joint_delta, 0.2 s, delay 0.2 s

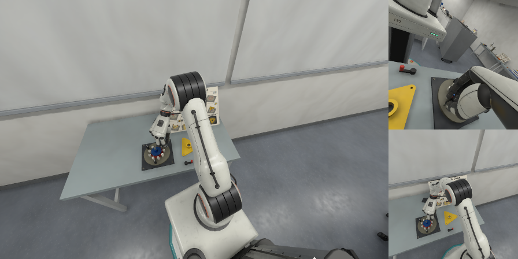R joints 4 39 94 -123 -94 61, 529 63 74, -4 5 -100, -64 77 6, 4, tips 21 54 176, 34 80 178, 8 78 178, -14 60 80, -31 60 72. Torso joints 542. Camera 10 121 804, 56 -30 -77, -47 -88 0

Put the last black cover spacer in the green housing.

R499510499496512491496t501510497i499495498m500496498r500500500l501500500
